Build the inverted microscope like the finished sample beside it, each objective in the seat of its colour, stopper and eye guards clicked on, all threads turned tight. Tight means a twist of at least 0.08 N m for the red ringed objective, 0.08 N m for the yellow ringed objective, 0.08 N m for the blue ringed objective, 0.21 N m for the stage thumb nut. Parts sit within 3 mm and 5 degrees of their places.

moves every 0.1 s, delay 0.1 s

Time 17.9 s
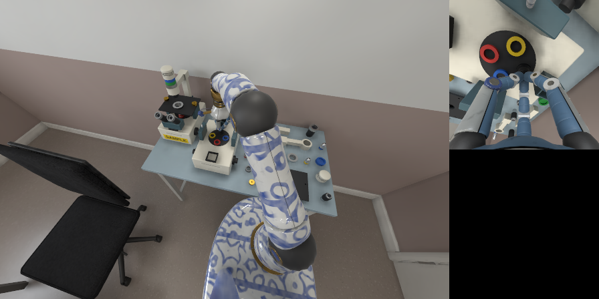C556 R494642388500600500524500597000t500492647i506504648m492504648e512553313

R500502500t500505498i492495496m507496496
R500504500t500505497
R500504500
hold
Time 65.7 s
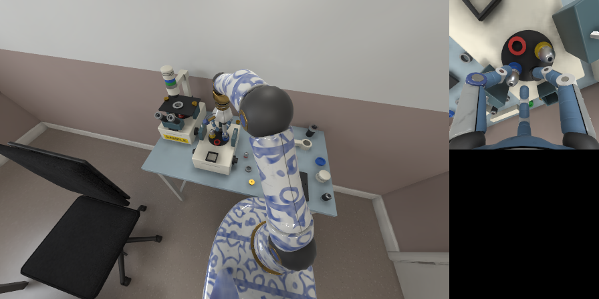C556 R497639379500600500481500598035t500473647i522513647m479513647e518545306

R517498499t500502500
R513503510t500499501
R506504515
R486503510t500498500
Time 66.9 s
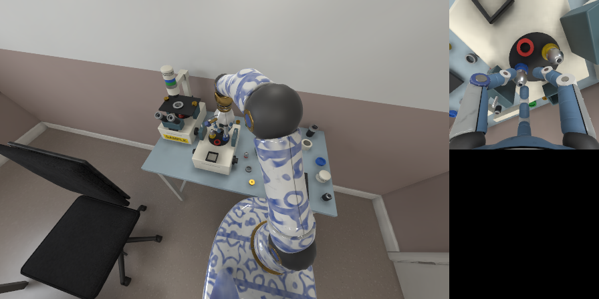C556 R498639377500600500481500598033t500476646i522513647m479513647e519544305

hold
R508500501
R515500503
R513502510
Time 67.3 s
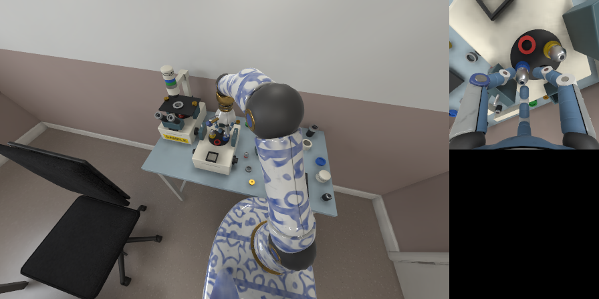C556 R501639378500600500481500598034t500475647i522513647m479513647e519544305

R505504515
R486503511
R471501502
R479499491t500507498
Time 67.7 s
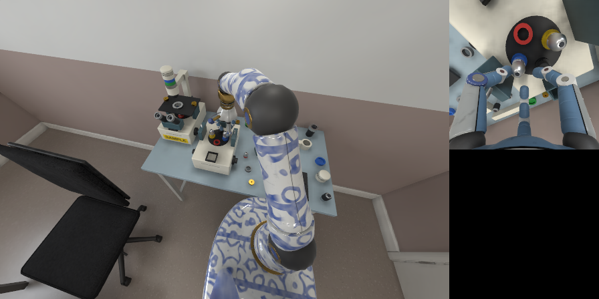C556 R500640382500600499481501598040t500466649i522513647m479513647e518547309

R501497486t500512497
R517496489t500507498
R518498499t500501500e503496497
R512502510t500499501e500504506
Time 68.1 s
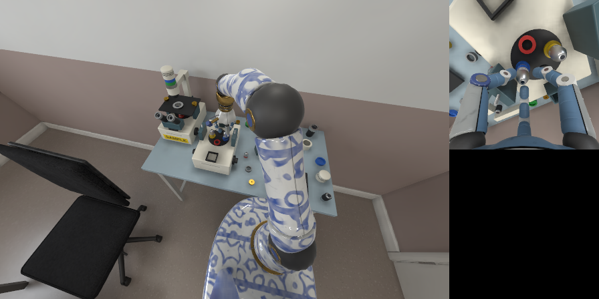C555 R501639378500600500481500598032t500477646i522513647m479513647e519544305

R505504515t500498501
R487503511
R471501502
R479499491
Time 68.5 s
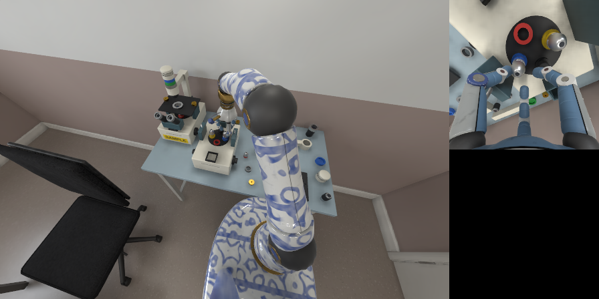C556 R500640382500600499481501598040t500466649i522513647m479513647e517547309

R501498486t500512497
R516496490t500507497
R517498499t500501499
R513502510
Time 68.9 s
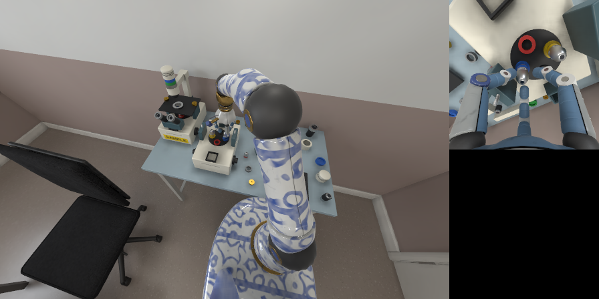C556 R502639378500600500481500598032t500477645i522513647m479513647e519544305

R506504515t500498501
R486503510
R471501502
R478499492
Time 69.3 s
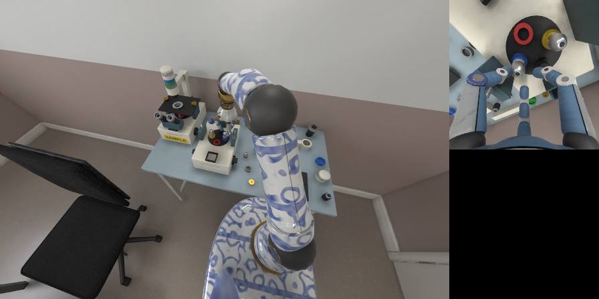C555 R498639381500600499481501598040t500465649i522513647m479513647e516547309

R501498487t500512497
R517496489t500507498
R518498498t500502500
R512502510t500499501
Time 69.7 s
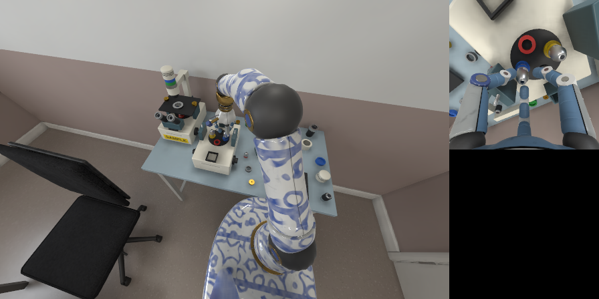C555 R501639378500600500481500598032t500477646i522513647m479513647e518544305

R505504515t500498501
R486503510
R471501502
R479498492t500506498
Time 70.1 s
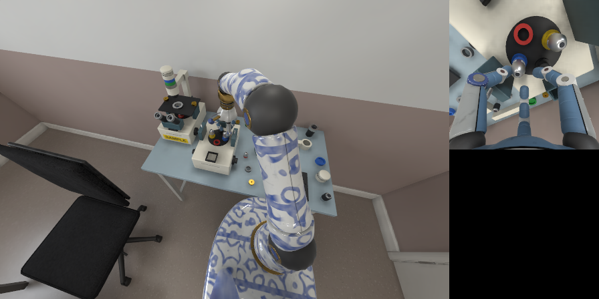C556 R500640382500600499481501598040t500466649i522513647m479513647e518547309

R501497487t500512497
R517496489t500507497
R518498498t500502499
R512503510t500498501
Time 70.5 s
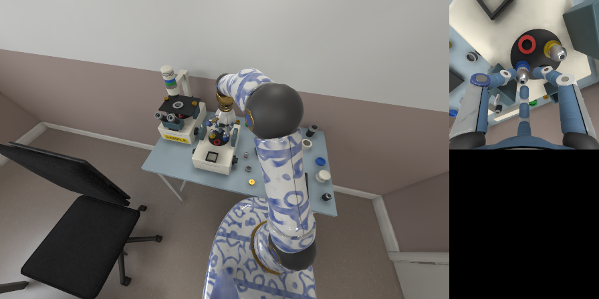C556 R502639378500600500481500598032t500478645i522513647m479513647e520544305

R505504515
R486503511
R471501502
R479499491t500507498
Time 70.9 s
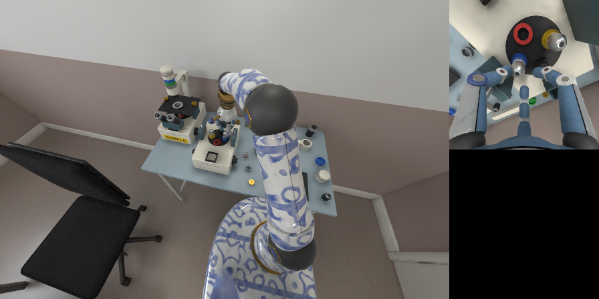C556 R500640382500600499481501598040t500466649i522513647m479513647e518547309

R501497486t500512497
R516496490t500507498
R517498499t500501500
R512502510t500499500
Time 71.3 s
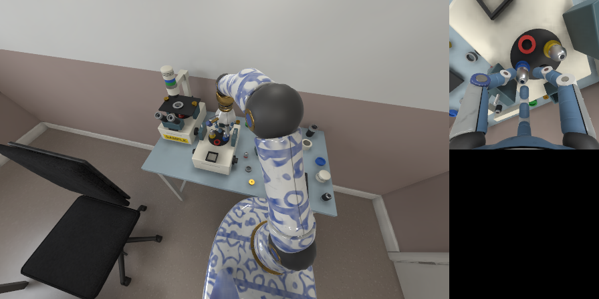C555 R501639378500600500481500598033t500477646i522513647m479513647e519544305

R506504515
R486503510t500499500e489510508
R471501501e484507502
R477499491
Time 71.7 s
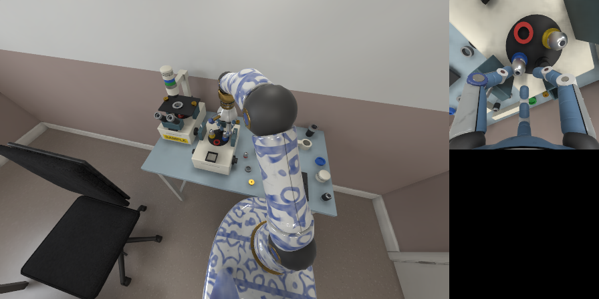C556 R500639382501600499481501598039t500468648i522513647m479513647e517547309

R495497486t500512498
R508496488t500508498
Rt500502500
Rt500499500
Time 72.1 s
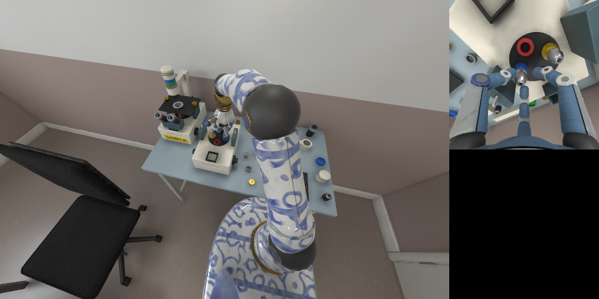C556 R498639377500600500481500598033t500477646i522513647m479513647e517544305

hold
hold
R500500500t500499500
R504500501
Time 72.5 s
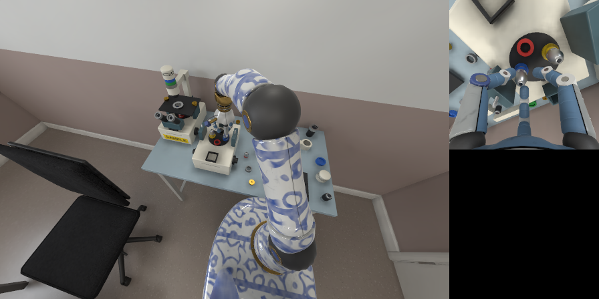C556 R498639377500600500481500598034t500476646i522513647m479513647e518544305

R512500502
R514501506
R511503513
R496504514
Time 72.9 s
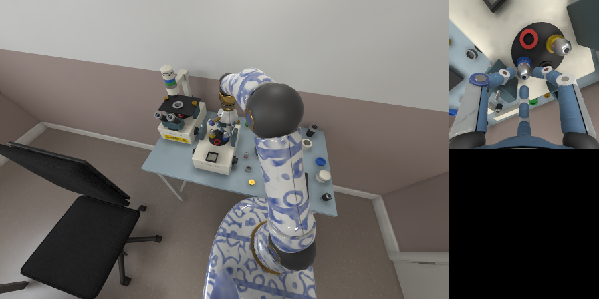C556 R503639380500600500481500598034t500475647i522513647m479513647e519545307

R476502506
R473499496
R484498486t500508498
R505499486501497500500t500512497
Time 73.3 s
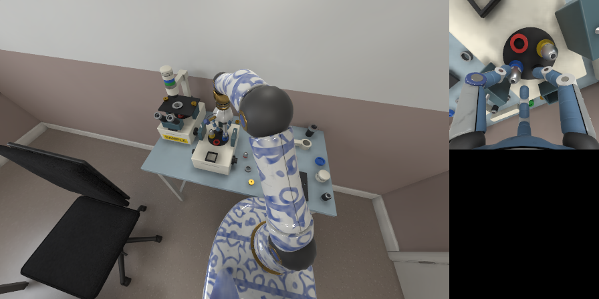C556 R497639379500600500481500598035t500473647i522513647m479513647e518545306

R513501491500489500500t500504499
R508503497500478500500t500500501
R503502500500468500500t500498501
R501500499500471500500
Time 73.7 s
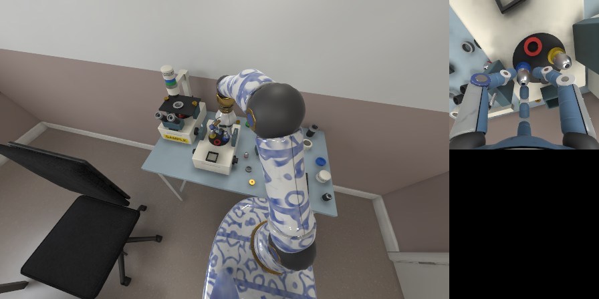C556 R500640377500600500457500590033t500476647i522513647m479513647e520544305

R500500500500485500500
R500500500
hold
Rt500505500i495497500m504497500
hold
